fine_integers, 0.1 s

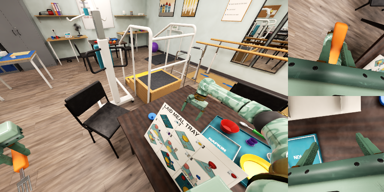R 435 -448 169, -13 32 -94, 93 36 -1, 95. L 371 330 322, 1 0 -100, 53 -85 0, 25. Base. Head -18 40. Camera 134 -27 677, 73 -24 -64, -31 -95 0
43487,-44846,16857,-16106,-23325,-2714,9508,37148,32996,32246,-30197,-8664,-137,2501,0,0,0,-3179,6983

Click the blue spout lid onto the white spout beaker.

43471,-44823,16883,-16114,-23330,-2719,9508,37128,33029,32267,-30201,-8663,-140,1505,2507,103,436,-3172,6983
